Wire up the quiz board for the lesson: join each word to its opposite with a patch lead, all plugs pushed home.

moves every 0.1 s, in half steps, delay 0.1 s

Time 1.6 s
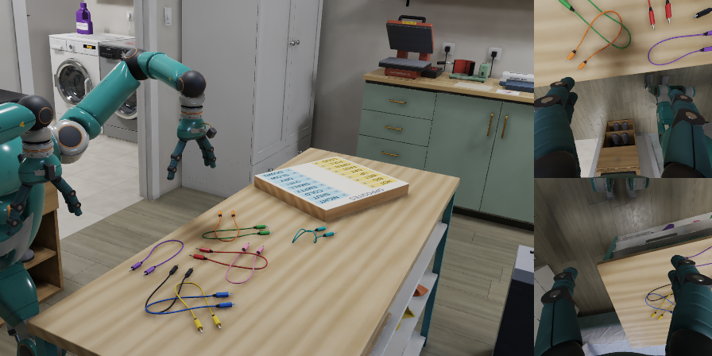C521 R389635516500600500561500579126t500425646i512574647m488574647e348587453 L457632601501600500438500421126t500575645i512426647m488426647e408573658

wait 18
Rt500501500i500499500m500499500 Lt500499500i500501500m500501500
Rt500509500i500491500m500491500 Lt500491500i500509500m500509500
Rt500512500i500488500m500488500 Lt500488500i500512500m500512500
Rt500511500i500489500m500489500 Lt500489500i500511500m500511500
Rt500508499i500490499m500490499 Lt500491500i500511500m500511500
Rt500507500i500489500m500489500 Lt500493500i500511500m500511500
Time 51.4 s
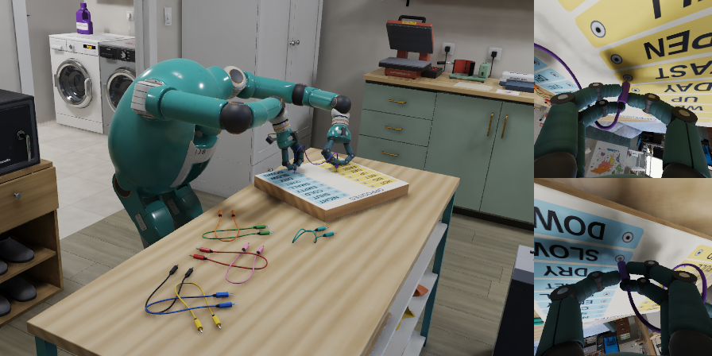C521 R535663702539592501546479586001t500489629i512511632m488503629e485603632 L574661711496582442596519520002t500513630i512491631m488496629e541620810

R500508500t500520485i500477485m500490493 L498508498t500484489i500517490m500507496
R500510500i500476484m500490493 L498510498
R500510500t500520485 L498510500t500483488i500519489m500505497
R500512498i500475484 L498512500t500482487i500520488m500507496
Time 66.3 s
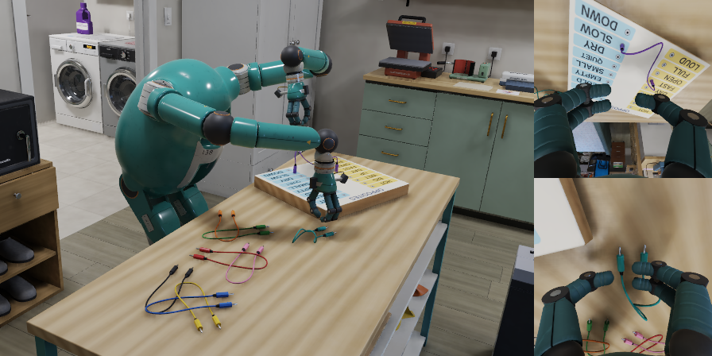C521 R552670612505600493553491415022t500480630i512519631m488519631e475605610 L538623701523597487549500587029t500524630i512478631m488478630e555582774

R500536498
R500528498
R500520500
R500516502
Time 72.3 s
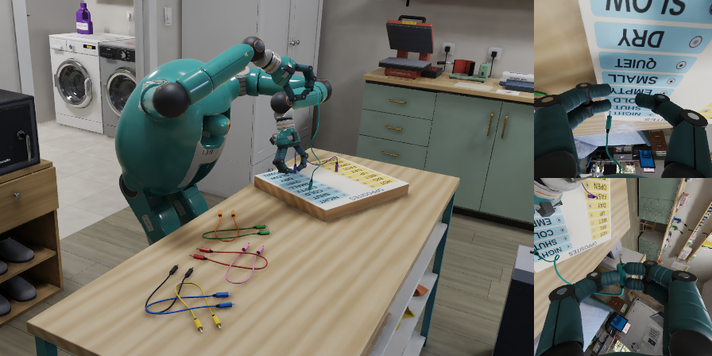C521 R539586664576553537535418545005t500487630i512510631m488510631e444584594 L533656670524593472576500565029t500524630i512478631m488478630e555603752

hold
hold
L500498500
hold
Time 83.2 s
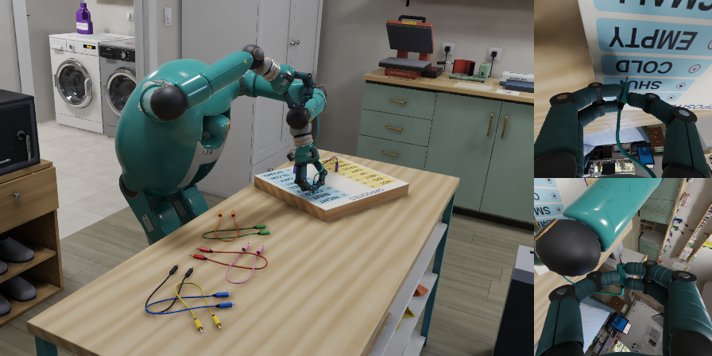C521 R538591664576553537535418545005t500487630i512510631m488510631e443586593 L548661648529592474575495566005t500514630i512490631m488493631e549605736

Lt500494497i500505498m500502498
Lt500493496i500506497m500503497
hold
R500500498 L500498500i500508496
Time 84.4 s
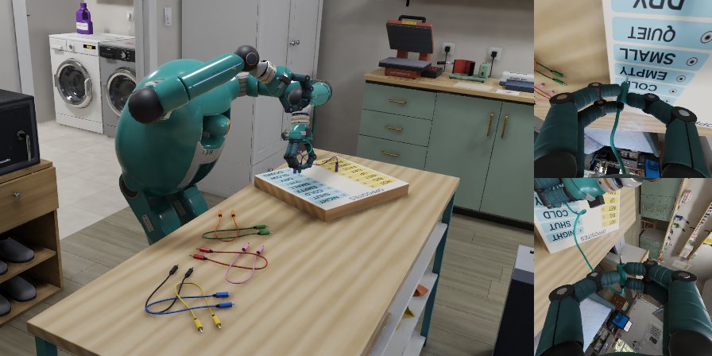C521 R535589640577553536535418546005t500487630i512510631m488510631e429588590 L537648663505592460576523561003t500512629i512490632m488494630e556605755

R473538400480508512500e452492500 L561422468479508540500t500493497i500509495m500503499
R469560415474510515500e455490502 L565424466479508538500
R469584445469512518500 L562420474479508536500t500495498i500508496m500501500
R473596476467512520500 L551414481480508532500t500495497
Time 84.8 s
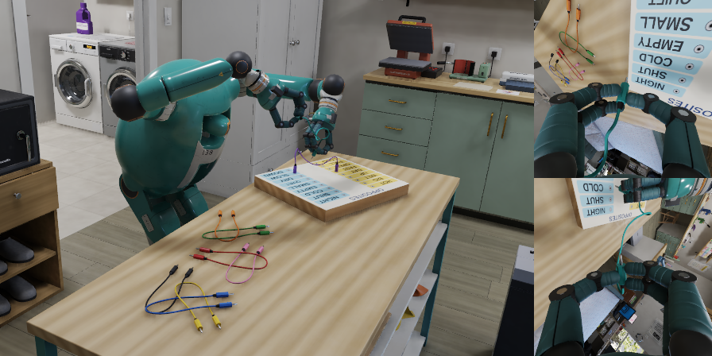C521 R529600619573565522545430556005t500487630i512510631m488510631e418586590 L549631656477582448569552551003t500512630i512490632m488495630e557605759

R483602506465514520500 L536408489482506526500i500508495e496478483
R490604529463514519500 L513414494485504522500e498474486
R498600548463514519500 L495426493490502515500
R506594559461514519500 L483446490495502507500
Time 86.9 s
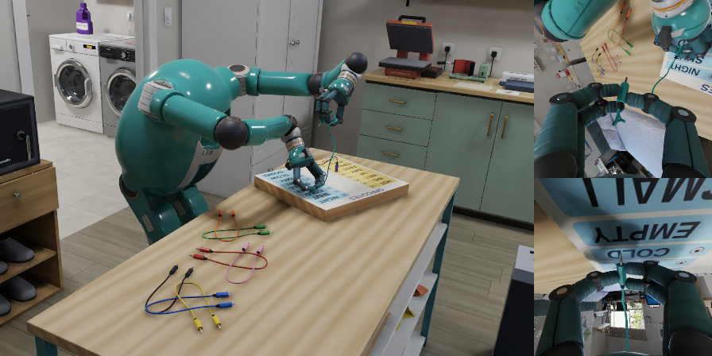C521 R548664653542576451576500565005t500487630i512510631m488510631e482611619 L551605652458567439558571539003t500512630i512490632m488495630e555598752

Rt500504498i500496498m500496498
Rt500499500i500501500m500501500
Rt500498500i500502500m500502500
Rt500496500i500504500m500504500
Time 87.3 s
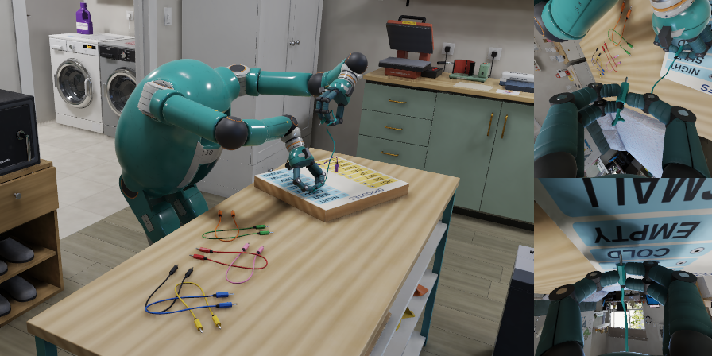C521 R548664653542576451576500565006t500487630i512510631m488510631e482611619 L551605652458567439558572539003t500512630i512490632m488494630e555598752

Rt500495500i500505500m500505500
Rt500490500i500511500m500512500
hold
Rt500495500
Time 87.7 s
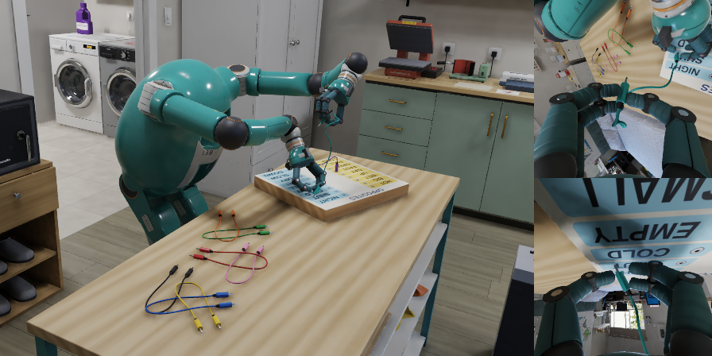C521 R548664653542576451576500565021t500479630i512517631m488517631e482611619 L551605652458567439558572539003t500512630i512490632m488494630e555598752

Rt500498499
hold
hold
hold
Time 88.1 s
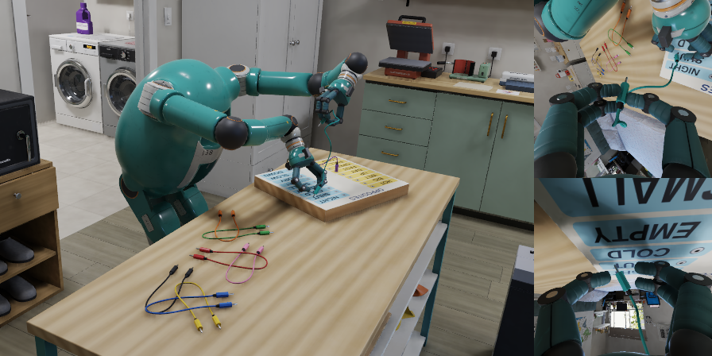C521 R548664653542576451576500565029t500476629i512522631m488523631e482611619 L551605652458567439558571539003t500512630i512490632m488494630e555598752

Rm500500499 Lt500496498m500501500
R500500500500500502500 L500498500
R500498502505500505500 L496488497
R497496504511500510500 L493476493
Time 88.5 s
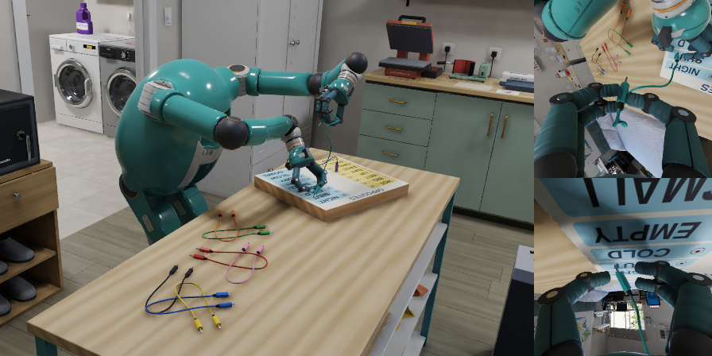C521 R548664653542577451576500565030t500476629i512522631m488523630e482611619 L552605652458567439558571539003t500512630i512490632m488494630e555598752

R493494505516500514500 L491470491
R493492507520500517500t500501500 L491470491
R493492507522500519500 L491470493
R493492507522500519500 L491472495
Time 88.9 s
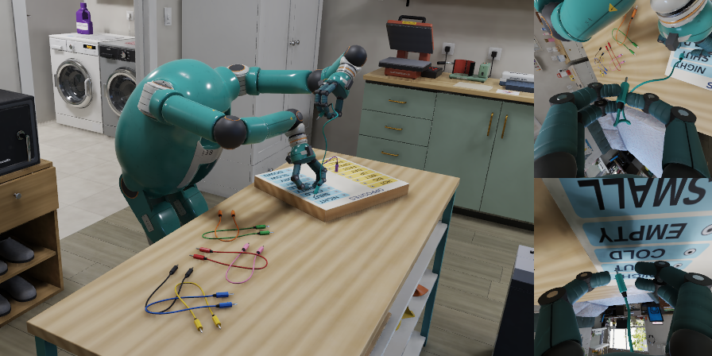C521 R547663654534585460576500565030t500476629i512522631m488523630e482610617 L550599651458567439558572539003t500512630i512490632m488495630e554595749

R495494505520500517500 L495484495
R496494503517500512500
R496496503513500510500
R497498504509500507500
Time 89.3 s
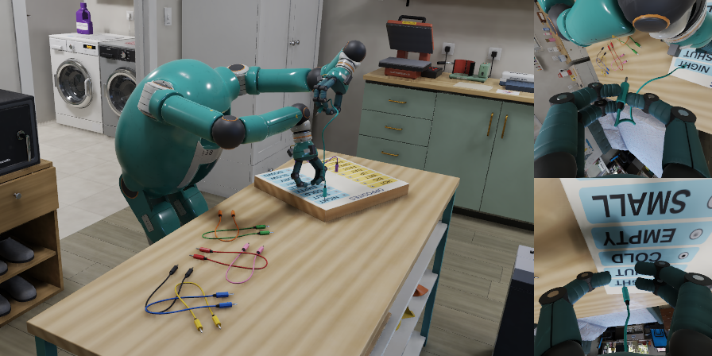C521 R545662656522594475576500565029t500477629i512522631m488523630e481610616 L549596650458567439558572539003t500512630i512490632m488495630e553593748

R500500502505500505500
hold
hold
hold
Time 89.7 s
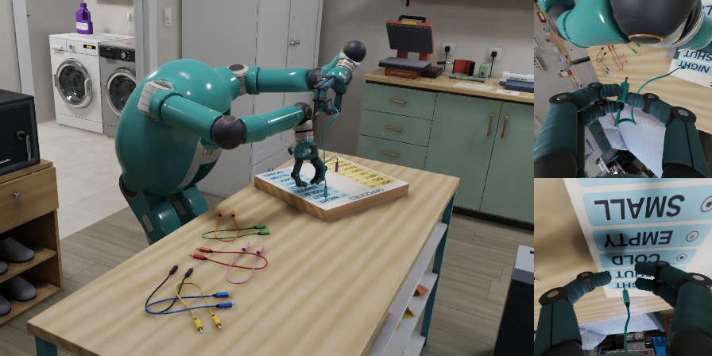C521 R545662656519596478576500565029t500477629i512522631m488523630e480610616 L549596650458567439558572539003t500512630i512490632m488495630e553593748

hold
hold
hold
R503498496492500497500
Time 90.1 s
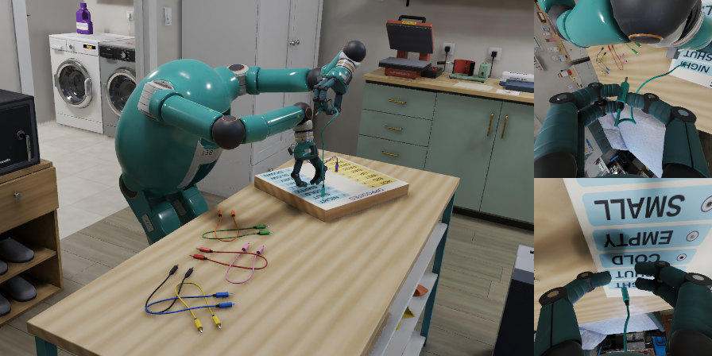C521 R545662656519596478576500565029t500477629i512522631m488523630e480610616 L549596650458567439558572539003t500512630i512490632m488495630e553593748

R505498493485502492500
R509498491478504487500e511486510
R511498489472504484500
R514496488468504482500
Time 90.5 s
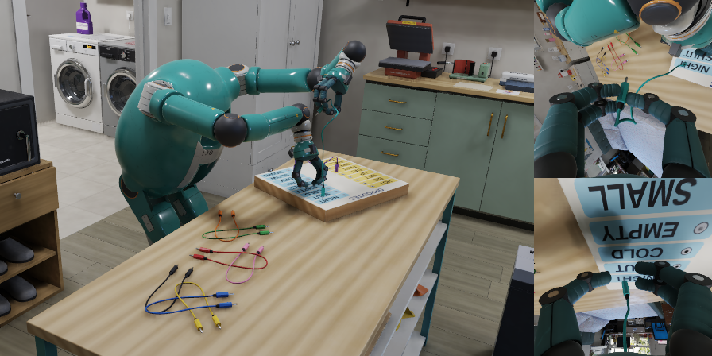C521 R547661654525590465577503564029t500477629i512522631m488523630e482608617 L549596650458567439558572539003t500512630i512490632m488495630e554593748

R514494486466504479500
R514498488468502482500
R514498486474502484500
R521502477481502489500
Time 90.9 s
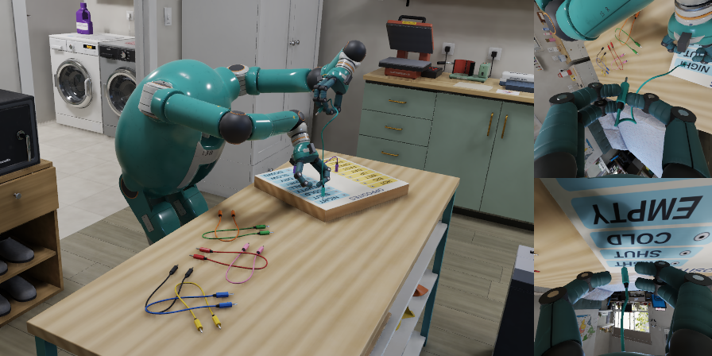C521 R550660651536576445579506561029t500477629i512522631m488523630e485607621 L549596650458567439558572539003t500512630i512490632m488495630e554593748

R527506465489502494500
R529506465 L500500500
R522506473
R512502485
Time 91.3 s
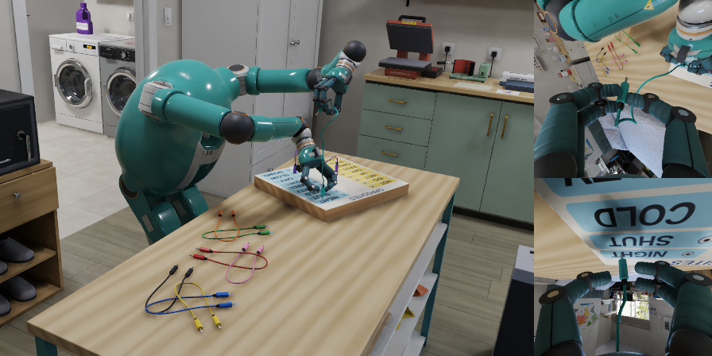C521 R555661645538570439580508559029t500477629i512522631m488523630e486608623 L549596650458567439558572539003t500512630i512490632m488495630e554593748

R505500495
hold
R500500500
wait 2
R495502505498502500500
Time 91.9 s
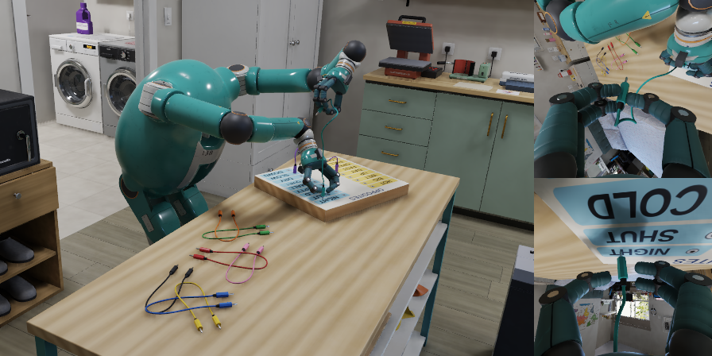C521 R557661643538570440580508559029t500477629i512522631m488523630e486608622 L549596650458567439558572539003t500512630i512490632m488495630e554593748

R493504509496504499500
hold
hold
hold
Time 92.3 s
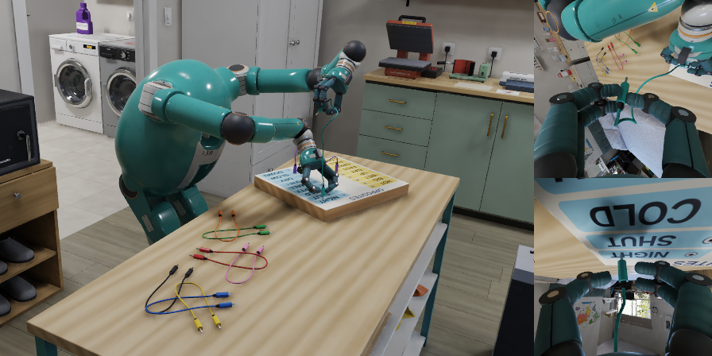C521 R556662644537569438581508558029t500477629i512522631m488523630e486608623 L549596650458567439558572539003t500512630i512490632m488495630e554593748

hold
R500500502
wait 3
Rt500505500i500495500m500495500
hold
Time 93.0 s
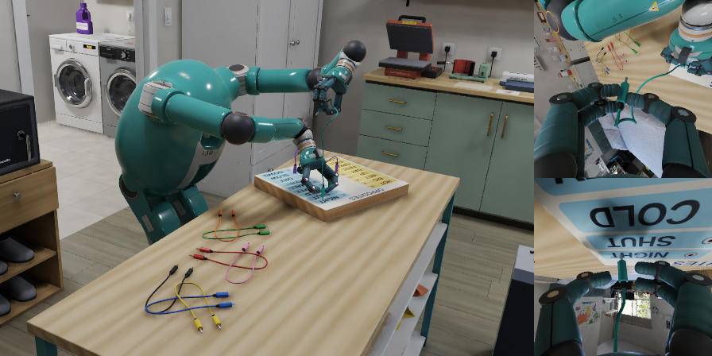C521 R556662644537569438581508558029t500477629i512522631m488523630e486608624 L549596650458567439558572539003t500512630i512490632m488495630e554593748

Ri500495500
Rt500503500i500495499m500495500
Ri500495499m500495500
Rt500502500i500495500
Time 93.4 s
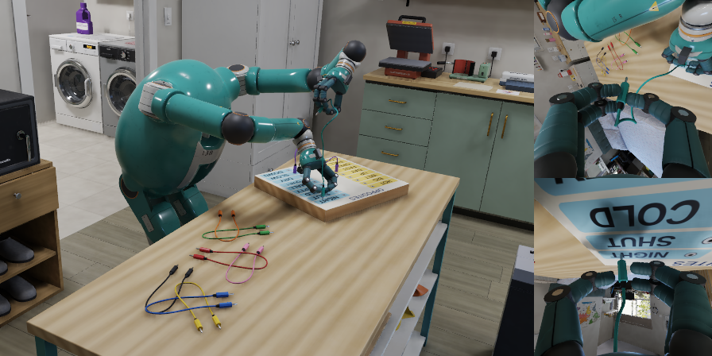C521 R556662644537569438581508558018t500482629i512516630m488517630e486608624 L549596650458567439558572539003t500512630i512490632m488495630e554593748

Rt500503500i500495500m500495500
Rt500504500i500496500m500495500
Rt500504500i500495500
Rt500504500i500495500m500495500
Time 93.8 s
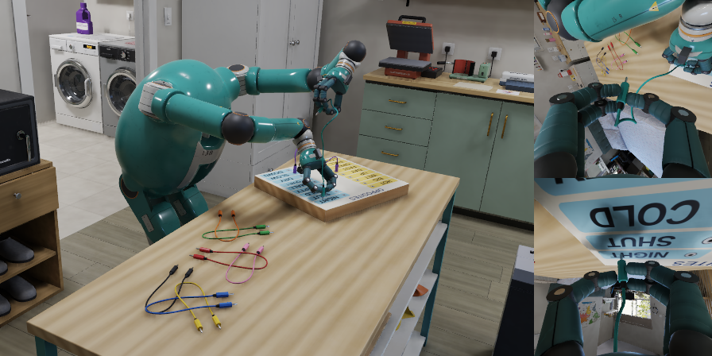C521 R556662644537569438581508558009t500485630i512511630m488512630e486608624 L549596650458567439558572539003t500512630i512490632m488495630e554593748

Rt500501500i500498500m500495500
Rt500499500i500501500
Rt500500499i500499499m500501500
Rt500503498i500497498m500500499
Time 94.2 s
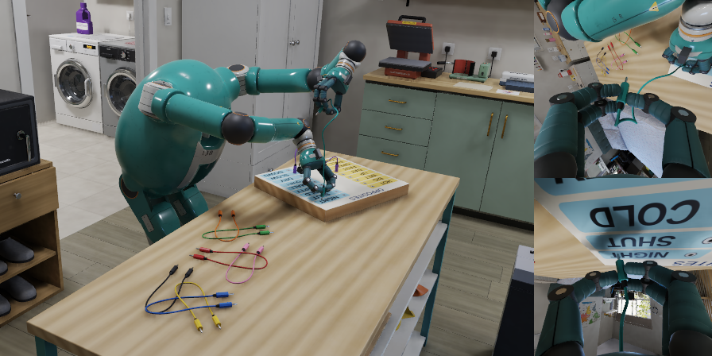C521 R556662644537569438581508558006t500486630i512510631m488508631e486608624 L549596650458567439558572539003t500512630i512490632m488495630e554593748

Rt500506497i500495498m500498498
Rt500505498i500496498
Ri500495498 Lm500499501
hold
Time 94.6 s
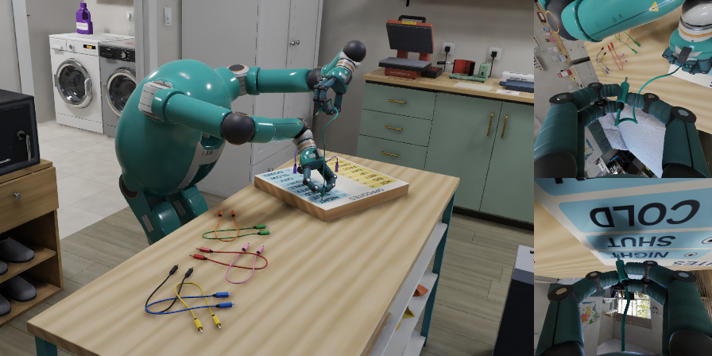C521 R556662644537569438581508558005t500487629i512510631m488508630e486608624 L549596650458567439558572539003t500512630i512490632m488495630e554593748

Rt500505497i500494497m500498499
hold
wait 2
Lt500497499m500501499
hold
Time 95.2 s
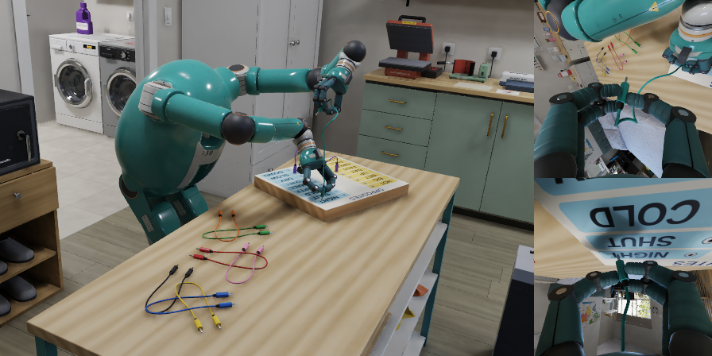C521 R556662644537569438581508558005t500487630i512510631m488507630e486608624 L549596650458567439558572539003t500512630i512490632m488494631e554593748

hold
hold
hold
hold
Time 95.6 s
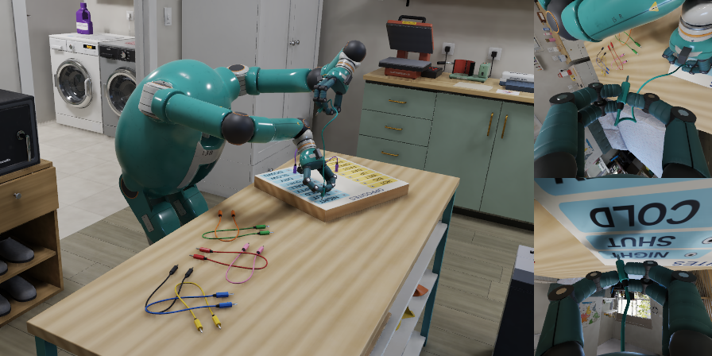C521 R556662644537569438581508558005t500487630i512510631m488507630e486608624 L549596650458567439558572539003t500512630i512490631m488494631e554593748

hold
R498492502 L513500510500500498500
R493484505 L528504520499500496500
R482478512i500493496m500499500 L548510531497502490500e507496525
R471478522e500480500 L566518537496506483500
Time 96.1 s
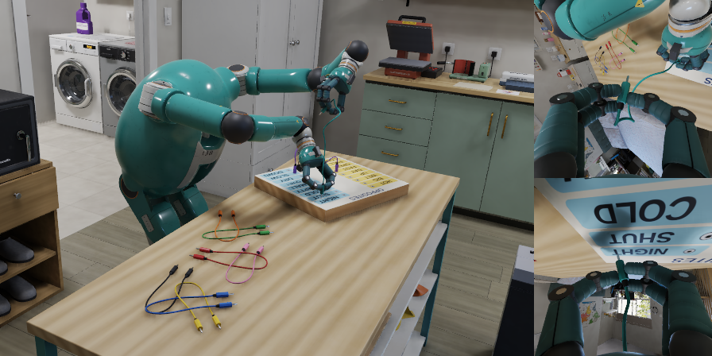C521 R554660645537569438581508558005t500487629i512510631m488507630e486608623 L553597653460568439560570538003t500512630i512490631m488494631e554593749

R457480533e503466504 L582530537497506475500
R446484539e507456509 L591548532498508469500
R440484544m500498499e510448515 L591560528497510465500
R437482550t500506497i500492495e513446524 L584572521497510465500
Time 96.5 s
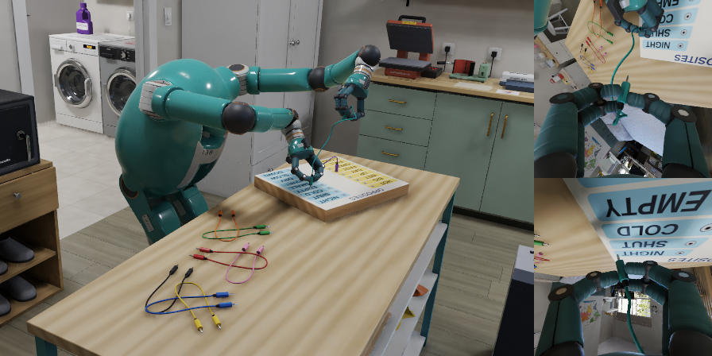C521 R544655652538569438581508558005t500487629i512510631m488507630e487601624 L571604660470573439575558533003t500512630i512490631m488494631e555593754

R438478554502498502500m500497499e511442526 L574580520497510463500
R440472555506494503500t500507497i500491495e507434527 L564590523499512464500
R446466555510492503500e499424522 L540598532500512466500
R459456553514488504500e491418519 L515598542500510468500t500494497i500506498m500503498
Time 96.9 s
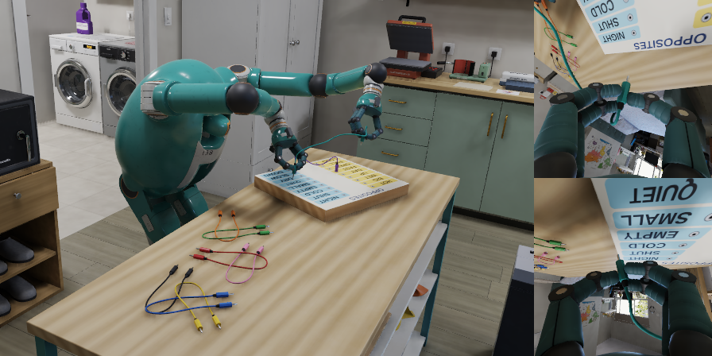C521 R531650664539570441579508561004t500487630i512510631m488507630e489588629 L586623665485578440590537525003t500512631i512490631m488494631e557600759

R477442549516484504500e480414515 L486578563499508474500
R496436542518484504500e472428498 L466558574500506484500
R522432529518482502500e470452484 L500530563499502492500
R544440516518480502500e471476472 L548518537t500494496i500508496m500502498
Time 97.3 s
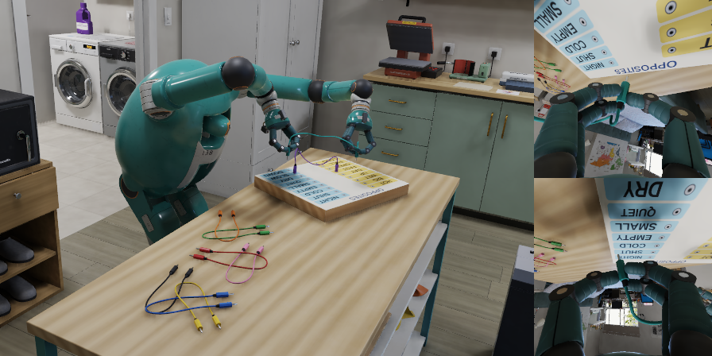C521 R527639673543577452572503569004t500487630i512510631m488506630e485571632 L584638677495580440596521520003t500512630i512490632m488495630e557610778

R562452502520478503500e475500462 L572528505i500507496
R571464493518478500500e483518463 L569550485502502500500t500495497
R577480486516480498500 L551556482t500495496
R579498484516480498500 L530554488m500501499
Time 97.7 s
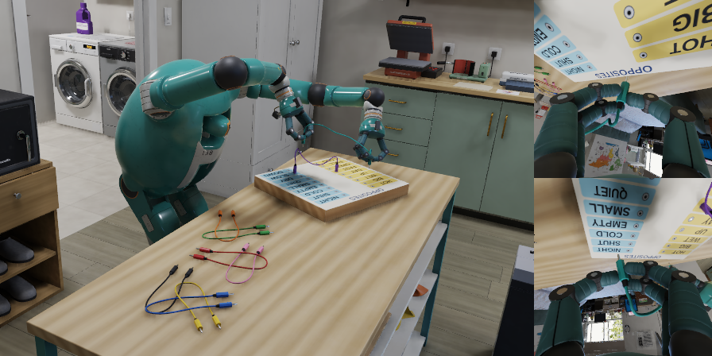C521 R541628675548583472559492580004t500487630i512510631m488506630e480569625 L598646679495580440596520519002t500512630i512490632m488495630e557612775

R573520483514480498500 L513542496
R567538483513482496500 L506526499
R556554485511486495500 L502514498
R544564488508490497500
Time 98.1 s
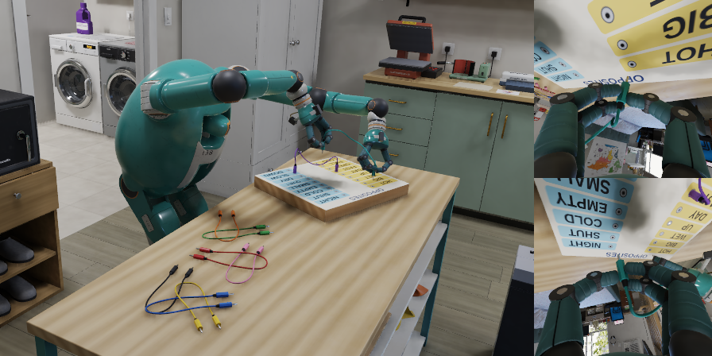C521 R555632672552585487549483586004t500487630i512510631m488506630e480578620 L601654678495580440596520520002t500512630i512490632m488495629e557616771

R529566492504494499500
R519564494e510534501
R510556497i500490493e508524503
R506550499
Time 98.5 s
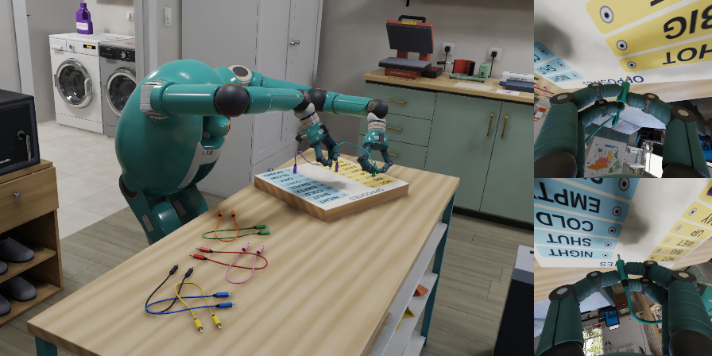C521 R563648670553584493545480587004t500487630i512510631m488506630e482587619 L601655678496580441596520520002t500512630i512490632m488495629e557617771

R504538499
R502532500
R500518500
R500510500
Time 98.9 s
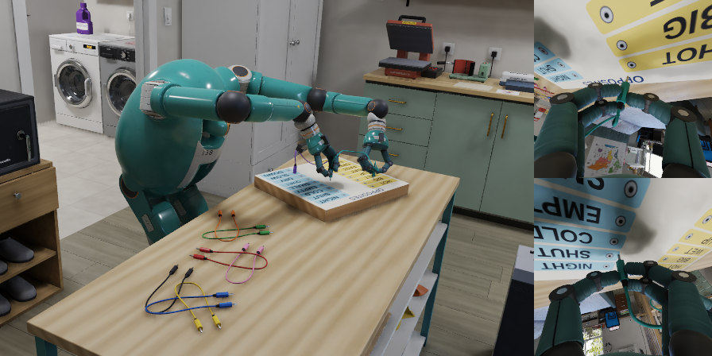C521 R564655670553584493545479587004t500487630i512510631m488506630e483592620 L601655678496580441596520520002t500512630i512490632m488495629e557616771

R500504500500498500500
Rm500499500
hold
hold
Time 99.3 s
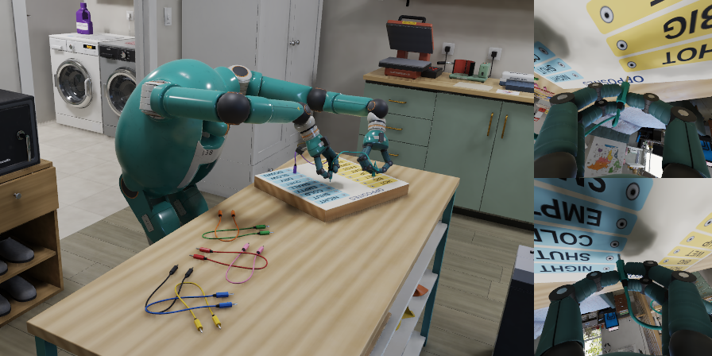C521 R564656670553584493544479588004t500487630i512510631m488506630e483593619 L601654678496580440596520520002t500512630i512490632m488495629e557616771

hold
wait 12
R500508500498500500500 L500508500
R498516500 L502518502500500502500
R498522500496502499500 L502522502502500502500
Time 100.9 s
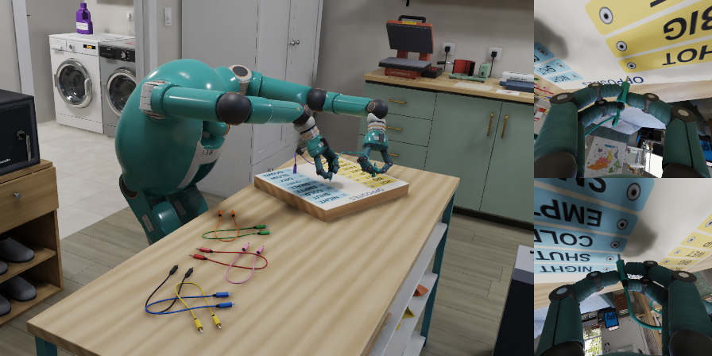C521 R564657670554584492544480588004t500487630i512510631m488506630e483593620 L601656678496580441596520520002t500512630i512490632m488495629e556617771

R498518502 L500520500
R498510502498500500500 L500514498
hold
L500500500
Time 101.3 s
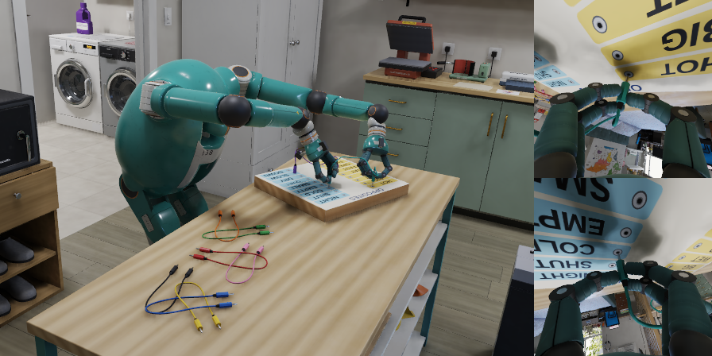C521 R563660670554584491544482588004t500487630i512510631m488506630e484595620 L601659678495581441596521520002t500512630i512490632m488495629e556618770

hold
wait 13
R500504500498500498500 L500502500498500500500
R500506500497500496500 L500504502496500499500
R500508500 L500506502496500499500
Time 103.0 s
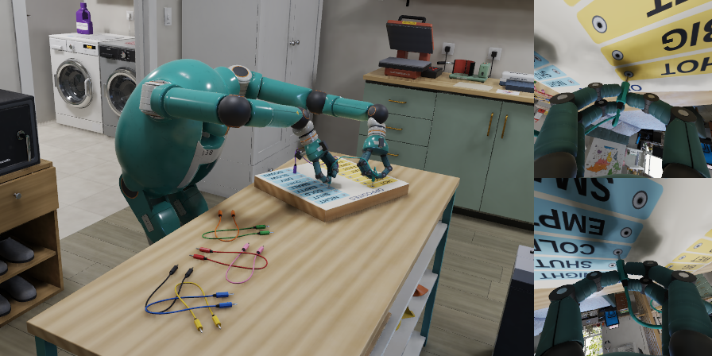C521 R563661670554583490544482588004t500487630i512510631m488506630e484595620 L601659678495580441596521520002t500512630i512490632m488495629e556619770

R500508500 L500506500
hold
hold
L500502500
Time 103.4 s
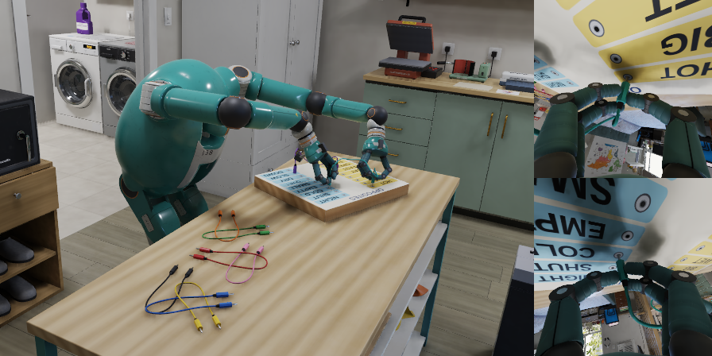C521 R563662670555583489544482588004t500487630i512510631m488506630e484596620 L601660678495579439596521519002t500512630i512490632m488495629e556620771

hold
hold
L500500500
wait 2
Rt500511493i500485490m500495498 Lt500491495i500510495m500504498
R500502500t500518487i500481485m500489494 Lt500486491i500514492m500508495
